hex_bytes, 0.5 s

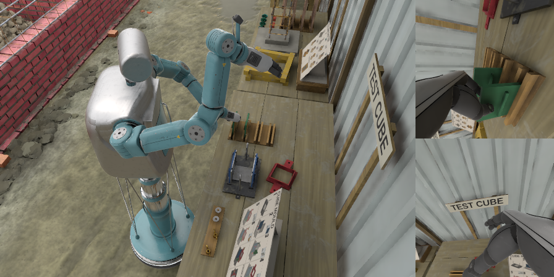R 171 610 899, 25 65 72, 85 21 -48, 96, tips 15 -12 123, 21 106 124, 4 106 125. L 135 1325 1374, 17 77 62, -97 2 25, 0, tips 15 -37 124, 17 -56 125, 6 -44 69. Base. Camera 1421, -2 73 68, 100 2 0

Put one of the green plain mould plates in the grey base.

8008008008008008000008008008008008008008008008006F47FA6BD800800800FFF8008008008008008008017FE7CC800800800
